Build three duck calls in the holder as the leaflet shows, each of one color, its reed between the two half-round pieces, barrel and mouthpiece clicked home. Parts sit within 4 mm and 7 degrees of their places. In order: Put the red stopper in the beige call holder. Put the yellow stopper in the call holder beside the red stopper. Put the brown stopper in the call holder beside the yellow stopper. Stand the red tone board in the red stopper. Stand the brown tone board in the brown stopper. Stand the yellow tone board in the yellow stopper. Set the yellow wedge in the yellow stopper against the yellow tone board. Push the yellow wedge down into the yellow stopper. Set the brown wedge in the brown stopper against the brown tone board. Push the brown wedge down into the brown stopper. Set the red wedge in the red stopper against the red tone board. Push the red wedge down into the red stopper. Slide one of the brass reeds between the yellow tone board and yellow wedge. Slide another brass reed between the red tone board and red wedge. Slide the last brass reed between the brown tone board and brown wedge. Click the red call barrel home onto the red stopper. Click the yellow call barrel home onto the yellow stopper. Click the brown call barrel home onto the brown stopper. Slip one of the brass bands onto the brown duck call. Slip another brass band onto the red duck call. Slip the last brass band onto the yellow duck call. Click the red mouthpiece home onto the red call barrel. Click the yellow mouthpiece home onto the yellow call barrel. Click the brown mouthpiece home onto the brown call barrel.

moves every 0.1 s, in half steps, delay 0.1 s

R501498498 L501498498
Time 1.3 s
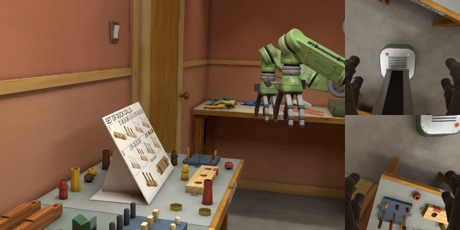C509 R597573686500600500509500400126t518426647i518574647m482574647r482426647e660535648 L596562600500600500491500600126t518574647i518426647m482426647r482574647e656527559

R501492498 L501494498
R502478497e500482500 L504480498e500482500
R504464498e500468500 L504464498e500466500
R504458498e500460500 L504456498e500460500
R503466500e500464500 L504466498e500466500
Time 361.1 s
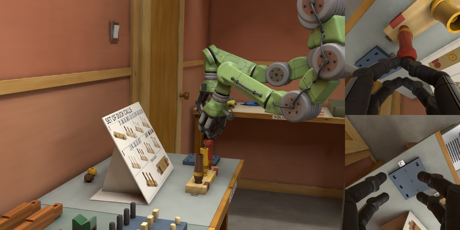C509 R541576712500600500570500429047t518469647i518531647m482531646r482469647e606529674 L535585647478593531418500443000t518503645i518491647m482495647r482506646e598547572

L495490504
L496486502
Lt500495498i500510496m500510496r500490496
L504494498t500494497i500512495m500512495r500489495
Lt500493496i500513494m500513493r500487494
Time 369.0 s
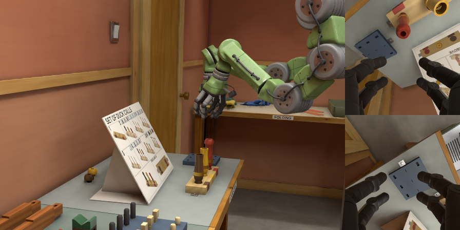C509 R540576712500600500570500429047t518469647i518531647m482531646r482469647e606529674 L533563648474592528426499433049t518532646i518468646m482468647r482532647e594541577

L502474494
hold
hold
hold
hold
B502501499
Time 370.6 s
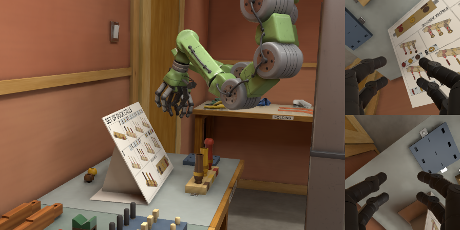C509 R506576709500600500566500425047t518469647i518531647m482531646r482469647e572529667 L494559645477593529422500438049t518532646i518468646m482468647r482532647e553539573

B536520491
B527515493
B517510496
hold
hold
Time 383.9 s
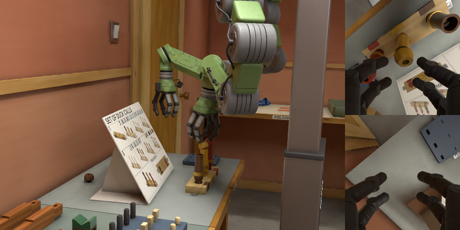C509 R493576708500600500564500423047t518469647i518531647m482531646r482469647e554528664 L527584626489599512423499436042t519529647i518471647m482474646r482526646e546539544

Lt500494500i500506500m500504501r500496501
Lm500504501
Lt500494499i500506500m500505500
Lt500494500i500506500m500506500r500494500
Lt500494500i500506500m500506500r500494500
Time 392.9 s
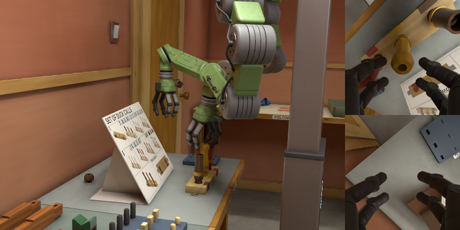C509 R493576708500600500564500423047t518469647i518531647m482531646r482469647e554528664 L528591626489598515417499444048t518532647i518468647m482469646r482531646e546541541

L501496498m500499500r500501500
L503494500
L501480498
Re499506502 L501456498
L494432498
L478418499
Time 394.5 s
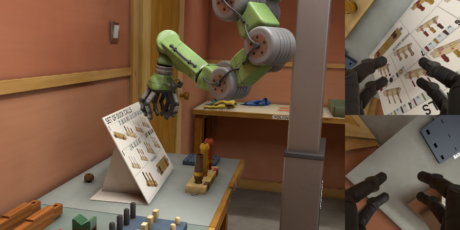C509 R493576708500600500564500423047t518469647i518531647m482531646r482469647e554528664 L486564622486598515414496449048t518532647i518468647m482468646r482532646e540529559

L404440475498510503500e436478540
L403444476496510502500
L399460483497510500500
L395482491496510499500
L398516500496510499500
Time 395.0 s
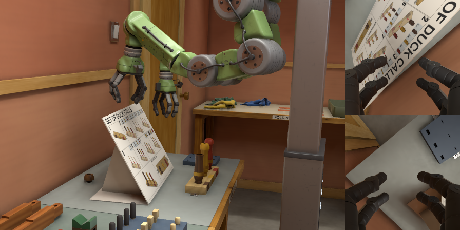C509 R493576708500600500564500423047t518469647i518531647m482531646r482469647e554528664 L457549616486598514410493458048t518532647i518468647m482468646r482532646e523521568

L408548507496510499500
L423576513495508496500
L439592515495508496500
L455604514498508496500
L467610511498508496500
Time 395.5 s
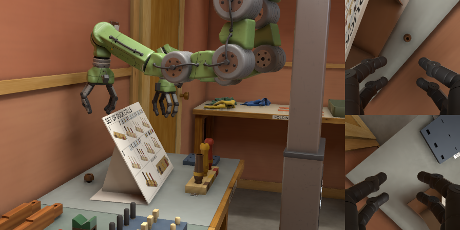C509 R492576708500600500564500423047t518469647i518531647m482531646r482469647e555528664 L434562617492599510406496466048t518532647i518468647m482468646r482532646e505520576

L474614508498508496500
L482616507497508498500
L489616505498508499500
L495616504500506500500
L499602504500502500500
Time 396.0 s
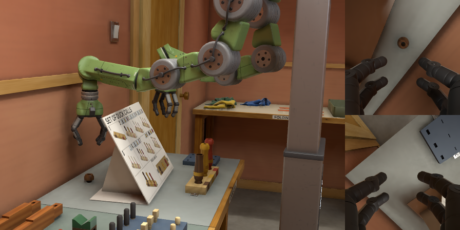C509 R493576708500600500564500423047t518469647i518531647m482531646r482469647e555528664 L427591619498600507404500473048t518532647i518468647m482468646r482532646e497526579

L503578502
L506548502
L506522502
L504506501
hold
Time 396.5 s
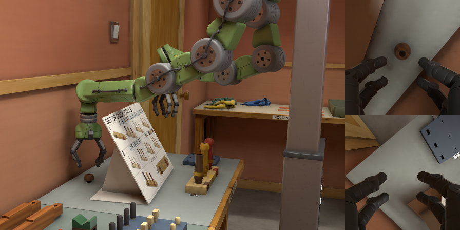C509 R493576708500600500564500423047t518469647i518531647m482531646r482469647e555528664 L426608620498600506403500474048t518532647i518468647m482468646r482532646e494529581

hold
hold
hold
Le493480502
Le489466505
Le486462505
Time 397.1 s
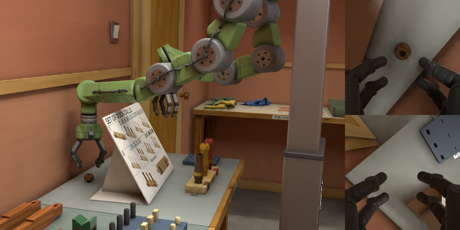C509 R493576708500600500564500423047t518469647i518531647m482531646r482469647e555528664 L426609620498600507403500474048t518532647i518468647m482468646r482532646e494528581

Le485462507
Le485460507
Le482460507
Le484464508
hold
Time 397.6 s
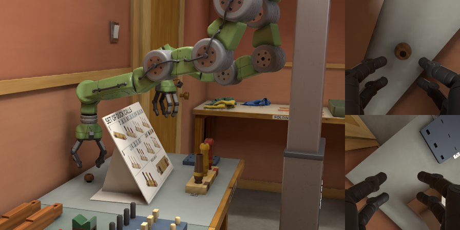C509 R493576708500600500564500423047t518469647i518531647m482531646r482469647e555528664 L426609620498600507403500474048t518532647i518468647m482468646r482532646e491518582

hold
hold
L502522497500502500500t500499500i500502500m500501500r500499500
L502546497t500495499i500508498m500507499r500493499
L502552497t500498500i500502500m500502500r500498500
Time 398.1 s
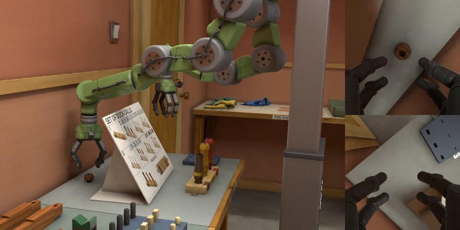C509 R493576708500600500564500423047t518469647i518531647m482531646r482469647e555528664 L426610620498600507403500475047t518532647i518468647m482468646r482532646e490516583

L501540498t500495499i500507499m500507499r500494499
L501520498t500501501i500498501m500499501r500502501
Lt500501500
L504498498
Li500498500r500501500
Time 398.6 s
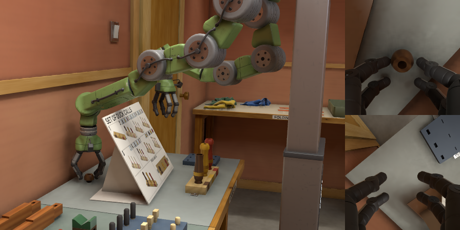C509 R492576708500600500564500423047t518469647i518531647m482531646r482469647e555528664 L426619620498600507403500475040t518529647i518473647m482472647r482528646e487519584

R501494498 Lt500497500i500503500m500503500r500497500
R501494498 Lt500491500i500509500m500509500r500491500
Lt500489500i500512500m500513500r500488500
Lt500489500i500511500r500488500
Lt500498499i500507498m500505498r500496498
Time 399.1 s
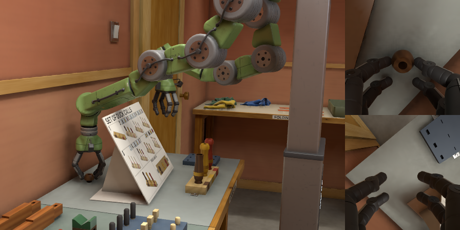C509 R493575708500600500564500423047t518469647i518531647m482531646r482469647e555528664 L426619620498600507403500475031t518523647i518476647m482478647r482523647e488519584

L502498497t500492496i500516493m500510495r500491495
Lt500486493i500525488m500516491r500484491
Li500522491r500486494
L503494500t500481493i500523491m500511495r500488495
L503474500m500507498r500493498e509502494
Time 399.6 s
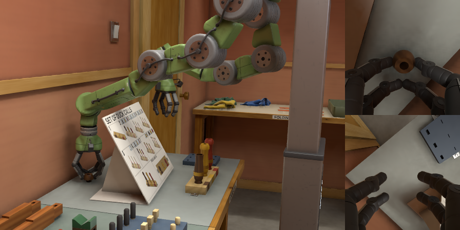C509 R493575708500600500564500423047t518469647i518531647m482531646r482469647e555528664 L426619620498600507403500475028t518524646i518479646m482494640r482507640e487519584

L504448498e521508488
L508420499501500498500e532512484
L512400501e532510484
L515388503500500497500e524494490
L516384505499500494500
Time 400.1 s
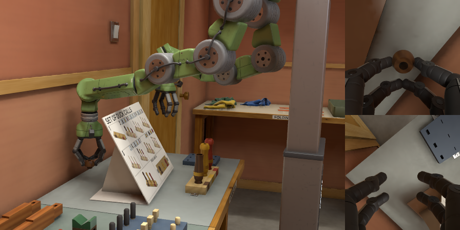C509 R493575708500600500564500423047t518469647i518531647m482531646r482469647e555528664 L427604620498600507403500475028t519523646i518479646m482494641r482506641e495521581

L518384506
L521386508499502494500
L527386510500502493500
L533386512500500493500
L542390513499500494500
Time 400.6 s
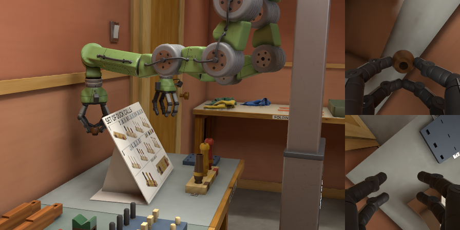C509 R493575708500600500564500423047t518469647i518531647m482531646r482469647e555528664 L432574622501600507403503476028t519523646i518479646m482494641r482506641e499513580

L553398516499500494500
L570414524499500494500
L585434530499502494500e537480507
Re497498500 L601466532499502494500e546508504
L609492530
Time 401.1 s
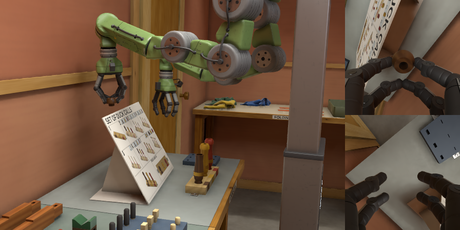C509 R493575708500600500564500423047t518469647i518531647m482531646r482469647e555528664 L447550628505600507403506475028t519523646i518479646m482495641r482506641e507504580

L613516525
L612530520
L612542510498500499500
L610544501500500500500
L608542487499500502500
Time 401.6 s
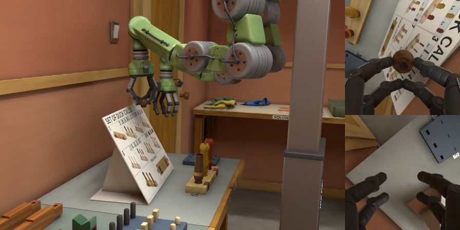C509 R493575708500600500564500423047t518469647i518531647m482531646r482469647e555527664 L476554634505600507403507476028t519523646i518479646m482495641r482506641e524513576

L608536475500500503500
L606528456500500503500
L601520440499500502500
L592514428499500502500
L585516421500500503500
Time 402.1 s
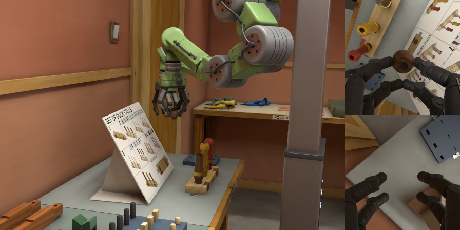C509 R493575708500600500564500423047t518469647i518531647m482531646r482469647e554527664 L503562627502600507403503475028t519523646i518479646m482495641r482506641e541522559

L577532418498500503500
L565550421
L546572437499500502500
L530586455
L517578477
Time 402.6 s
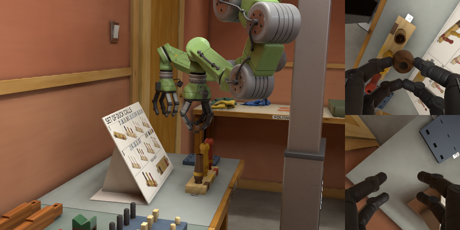C509 R493575708500600500564500423047t518469647i518531647m482531646r482469647e554527664 L521573608498600507403500475028t519523646i518479646m482495641r482506641e553528535

L507558490
L504532498
hold
hold
L501498498
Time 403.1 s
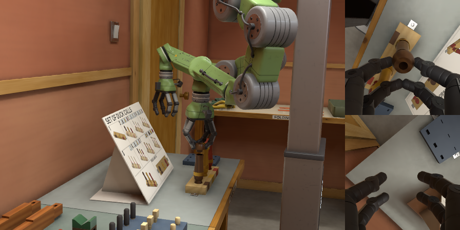C509 R493575708500600500564500423047t518469647i518531647m482531646r482469647e554527664 L523586605498600507403500475028t519523646i518479646m482495641r482506641e555532530

R501502498 L501504498
L503508500499500502500
L502510501500500503500
Re500498500 L502510501e497514498
Re500496500 L503510500e498518499
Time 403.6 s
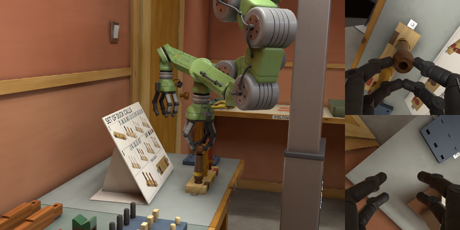C509 R492576708500600500564500423047t518469647i518531647m482531646r482469647e554528664 L523588605497600507403499475028t519523646i518479646m482495641r482506641e555533530

L503512500499500502500
L503512500
hold
L501504498
L501500498
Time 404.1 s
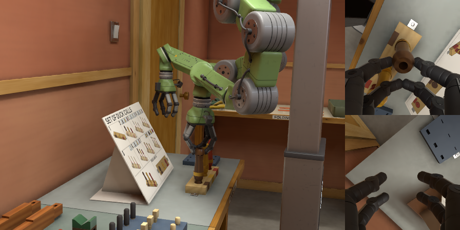C509 R493576708500600500564500423047t518469647i518531647m482531646r482469647e554527664 L523590605497600507403498475028t519522646i518479646m482495641r482506641e554536530

hold
hold
hold
hold
L503496500
hold
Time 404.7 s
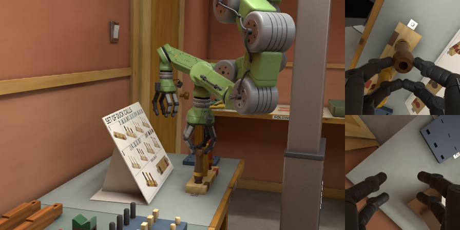C509 R492576708500600500564500423047t518469647i518531647m482531646r482469647e554527664 L523590605497600507403498475028t519523646i518479646m482495641r482506641e554536530

hold
hold
L501494498t500491498i500512497m500504499r500497499
L501488498498500499500t500501500i500501500m500501500r500499500
L501476498i500499500m500499500r500501500
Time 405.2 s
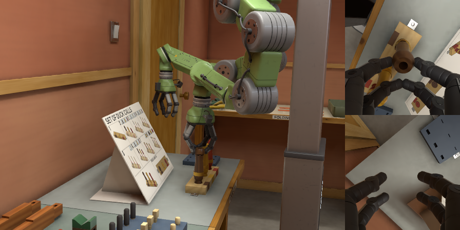C509 R492576708500600500564500423047t518469647i518531647m482531646r482469647e554527664 L523589605497600507403498475028t519523646i518479646m482494642r482507641e554536530

L501466498t500501500i500499500m500498500r500502500
L503474500t500501500i500498500m500498500r500502500
Lt500502500i500498500m500497500r500503500
Lt500506499i500494499m500486502r500513502
Lt500505500i500496500m500483504r500516504
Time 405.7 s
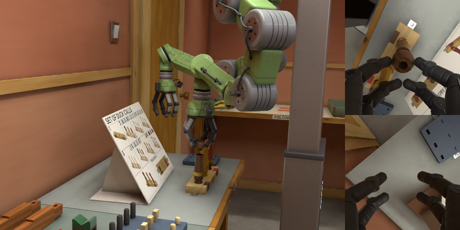C509 R493576708500600500564500423047t518469647i518531647m482531646r482469647e554527664 L523584605497600506403499475034t519526647i518476647m482492642r482509642e554534531

Lt500502500i500497500m500484504r500515504
Lt500499500
L501500498t500498500i500503500m500501501r500499501
Lt500496500i500505500
Lt500496500i500505500r500496500
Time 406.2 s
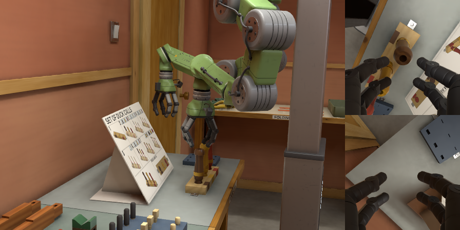C509 R492576708500600500564500423047t518469647i518531647m482531646r482469647e554527664 L523584605497600506403499475041t519529646i518472647m482474646r482526646e554534531

Lt500496500i500505500m500505500r500496500
Lt500496500i500505500m500505500r500496500
Lt500496500i500505500m500505500r500496500
Lt500496500i500505500m500505500r500496500
Lt500496500i500505500m500505500r500496500
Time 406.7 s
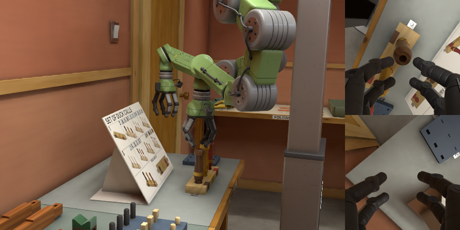C509 R492576708500600500564500423047t518469647i518531647m482531646r482469647e554527664 L523584605497600506403499475027t519522646i518480647m482482646r482519646e554534531

Lt500496500i500505500m500505500r500496500
Lt500496500i500505500m500505500r500496500
Lt500496500i500505500m500505500r500496500
Lt500496500i500505500m500505500r500496500
Lt500496500i500505500m500505500r500496500
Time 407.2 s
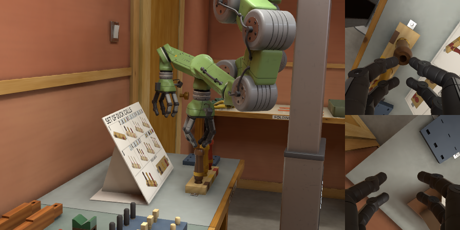C509 R492576708500600500564500423047t518469647i518531647m482531646r482469647e554527664 L523584605497600506403499475014t519516646i518487647m482489647r482514646e554534531

Lt500496500i500505500m500505500r500496500
Lt500496500i500505500m500505500r500496500
Lt500496500i500505500m500503500r500496500
Lt500496500r500495500
Lt500496501
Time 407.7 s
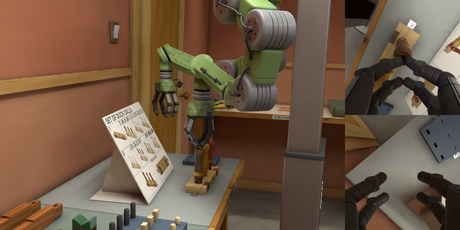C509 R492576708500600500564500423047t518469647i518531647m482531646r482469647e554527664 L523584605497600506403499475000t519510646i518494647m482495647r482509647e554534531

L501502498t500496500
L502508497t500497498i500506497m500506497r500494497
L504514495t500493497i500511495m500511495r500488495
Re500498500 L504518495t500496498i500507497m500507497r500492497e501516496
L504522495t500491496i500513494m500515493r500485493
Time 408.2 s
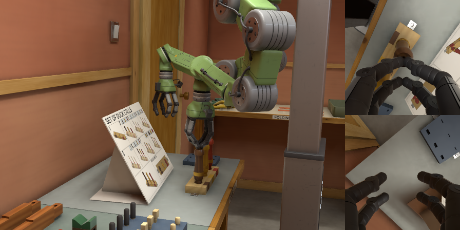C509 R493576708500600500564500423047t518469647i518531647m482531646r482469647e554527664 L523585605497600506403499475000t519508646i518496646m482494647r482506647e554534531

R501500498 L503528492t500478488i500530481m500532480r500469480
L503534492t500468479i500543465m500544463r500456464
L503532492t499469479i500544463m500545461r500455462
R500500500
L504518495t499471481m500544462
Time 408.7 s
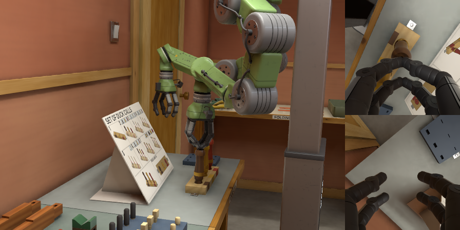C509 R493576708500600500564500423047t518469647i518531647m482531646r482469647e554527664 L523586605496600506403498475000t519504644i518495646m482496646r482505646e554536531

L504506498
L503494500
L502486501
hold
L501494498
